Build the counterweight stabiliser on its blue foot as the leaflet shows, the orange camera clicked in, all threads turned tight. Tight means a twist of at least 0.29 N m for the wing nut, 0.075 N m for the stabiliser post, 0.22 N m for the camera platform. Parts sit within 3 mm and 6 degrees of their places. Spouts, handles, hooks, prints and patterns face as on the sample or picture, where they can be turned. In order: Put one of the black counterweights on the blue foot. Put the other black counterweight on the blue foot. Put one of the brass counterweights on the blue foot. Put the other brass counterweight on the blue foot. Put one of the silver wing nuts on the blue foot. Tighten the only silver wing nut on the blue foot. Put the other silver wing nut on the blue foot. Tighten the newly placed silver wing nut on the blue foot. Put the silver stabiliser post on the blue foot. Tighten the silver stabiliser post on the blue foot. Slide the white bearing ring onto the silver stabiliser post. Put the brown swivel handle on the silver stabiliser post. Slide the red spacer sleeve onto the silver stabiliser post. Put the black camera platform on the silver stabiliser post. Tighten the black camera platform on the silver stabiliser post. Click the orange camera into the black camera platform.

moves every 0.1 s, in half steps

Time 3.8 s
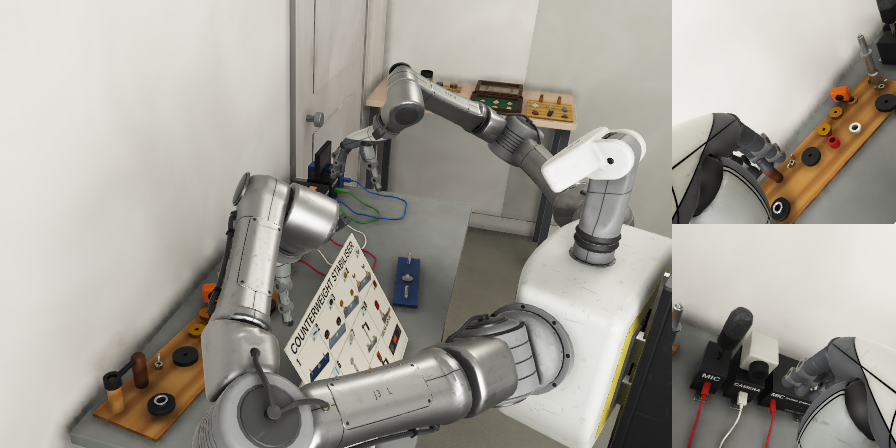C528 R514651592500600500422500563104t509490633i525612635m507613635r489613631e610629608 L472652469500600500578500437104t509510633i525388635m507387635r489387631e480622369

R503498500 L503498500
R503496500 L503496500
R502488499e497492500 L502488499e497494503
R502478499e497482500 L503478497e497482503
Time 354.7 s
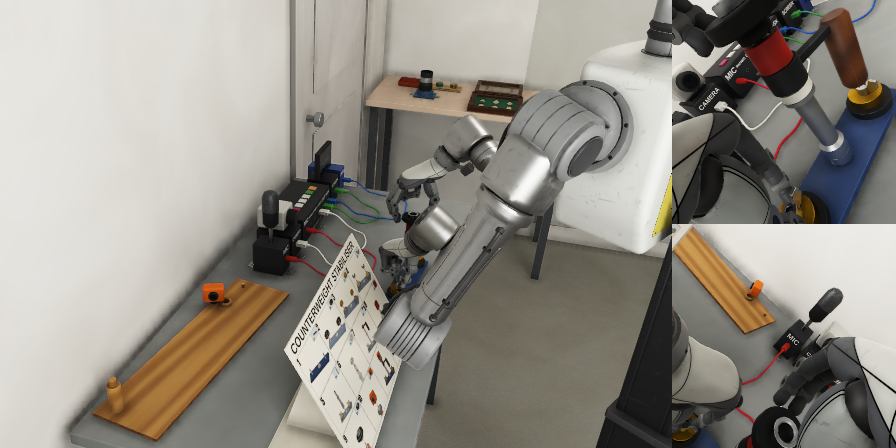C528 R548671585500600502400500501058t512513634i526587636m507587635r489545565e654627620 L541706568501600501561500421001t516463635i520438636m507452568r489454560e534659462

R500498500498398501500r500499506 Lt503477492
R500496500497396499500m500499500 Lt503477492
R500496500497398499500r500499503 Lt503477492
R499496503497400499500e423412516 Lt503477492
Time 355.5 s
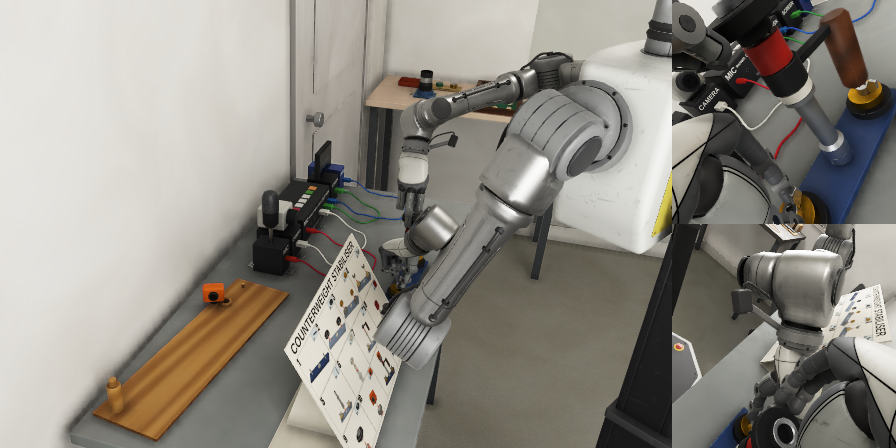C528 R549671585498600501489501401057t513514634i526587636m507587635r489543571e630596629 L541706568501600501561500421001t516463635i520438636m507452568r489454560e534659462

R501498497499396498500 Lt503477492
R501498497501396497500e406488454 L501520496t503477492
R502498499501398497500 Lt503477492
R501498502503398497500 Lt503477492
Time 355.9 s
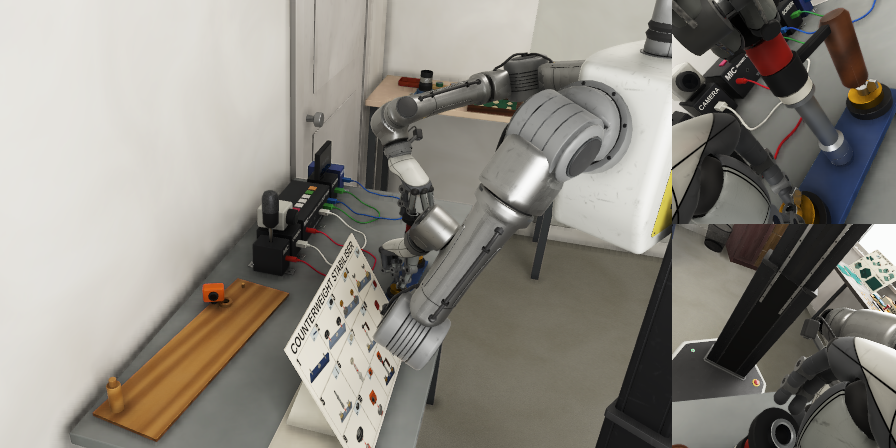C528 R549671585498600500559501419057t513514634i526587636m507587635r489543571e612595620 L541706568501600501561500421001t516463635i520438636m507452568r489454560e534660462

R501498502503420497500 Lt503477492
R500498500501458497500 Lt503477492
Lt502478492
R503500501502498499500 Lt502478492
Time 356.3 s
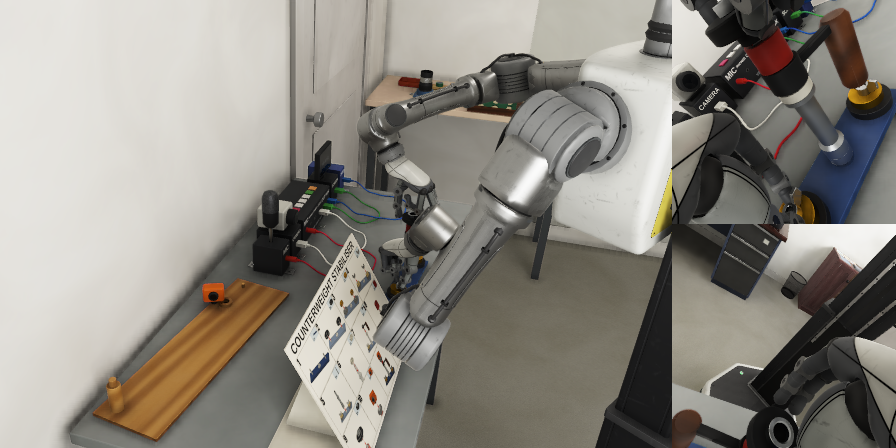C528 R549670585499600500584500446057t513514634i526587636m507587635r489543571e605595616 L541706568501600501561500421001t516463635i520438636m507452568r489454560e534660462

Lt502477492
Lt502477492
Rt501503500i500496500m500497500 Lt502477492
R503502501500502500500t501507500i500493500m500493500e498494501 Lt502478492
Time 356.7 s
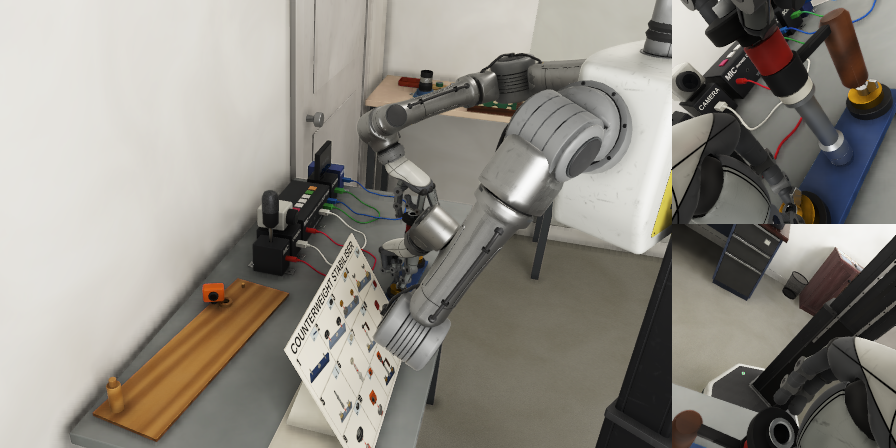C528 R549670585499600501584501446056t513515634i526586636m507586635r489543571e605594615 L541706568501600501561500421001t516462635i520438636m507452568r489454560e534660462

R503502501500508500500t502510500i500490500m500490500 Lt502478492
R502500499500520500500t500499500i500494500m500495500 Lt502477492
R502500499498546501500i500495500m500495500 Lt502477492
R502500499498580501500t501506499i499498499m500499499 Lt502477492
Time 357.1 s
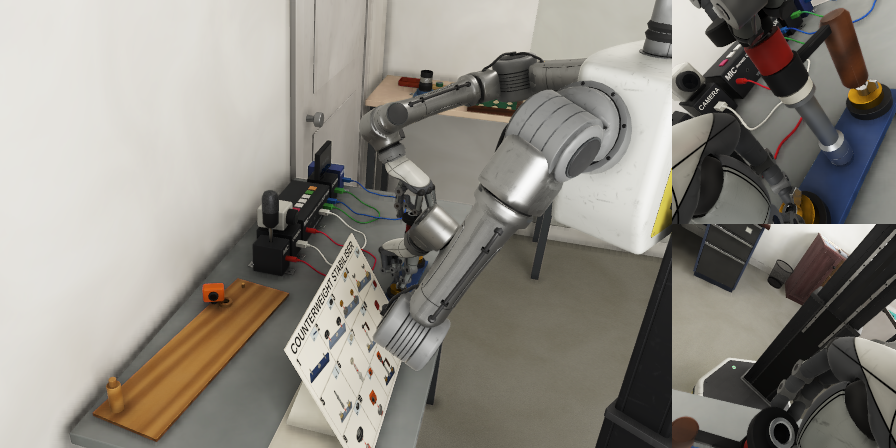C528 R549671585499600501574501433047t513515634i526578636m507578635r489543571e608594617 L541706568501600501561500421001t516462635i520438636m507452568r489454560e534660462

R503500501498604501500t501514498i499496499m500497499r500501498e577512545 Lt502478492
R501500502498614501500t502520497i499495499m500494498r500500497 Lt502478492
R500498500498616501500t502519497i499494499r500500497e597506547 Lt502477492
R502498499499616503500t501518497i499492499m500492498r500500497 Lt503477492
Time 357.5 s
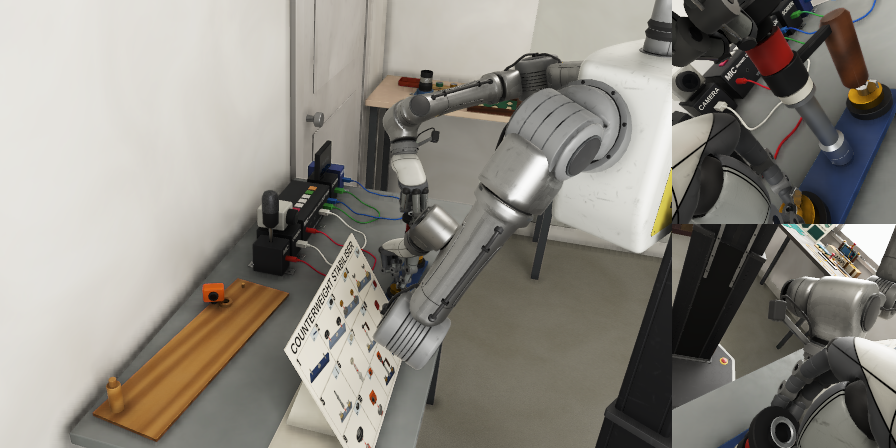C528 R549671585500600501506501400044t513518634i526578635m507578635r489543568e624596627 L541706568501600501561500421001t516463635i520438636m507452568r489454560e534659461

R503500501499612503500t501518497r500500497 Lt502477492
R503500501499608503500t501518497r500500497 Lt502477492
R504500499499606503500t501517497r500501497e588546508 Lt502477492
R503500497497606503500t501517497i499491498r500501497e591600484 Lt502477492
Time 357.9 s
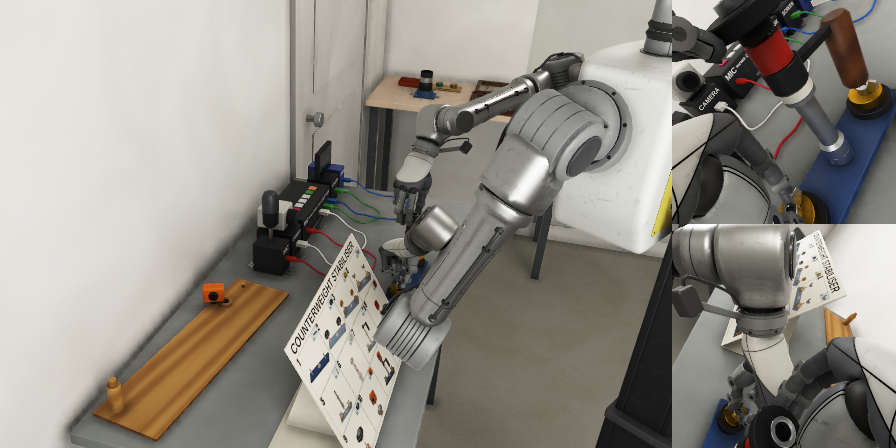C528 R548671585501600502434502425043t513519634i526578636m507578635r489544564e643599632 L541706568501600501561500421001t516463635i520438636m507452568r489454560e534659461

R504500499497610503500t501517497r500501497 Lt502477492
R501500497499612503500t501517497r500501497 Lt502477492
R501500497501614502500t501517497 Lt502477492
R499500498503616501500t501516497r500501499 Lt502477492
